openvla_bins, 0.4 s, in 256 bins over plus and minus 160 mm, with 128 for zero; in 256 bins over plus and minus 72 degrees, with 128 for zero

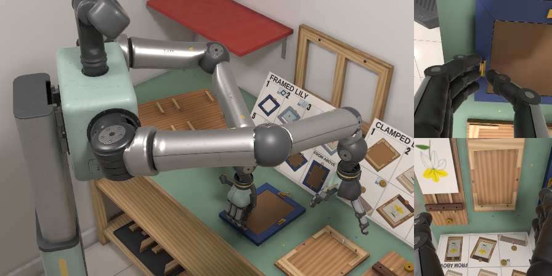R 372 213 1710, 0 80 60, -67 -44 59, 126, tips 0 -82 141, 23 80 144, 0 80 143, -23 79 144. L 112 257 1957, 0 80 60, 75 -40 52, 6, tips 0 13 145, 23 -11 147, 0 -11 147, -23 -11 147. Base. Camera 1443, -1 -80 -61

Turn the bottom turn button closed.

128 128 128 128 128 128 255 128 128 128 128 128 128 128 128 128 128 128 128 130 135 133 128 119 122 12 128 128 128 128 128 128 128 128 128 128 128 128 128 128 128
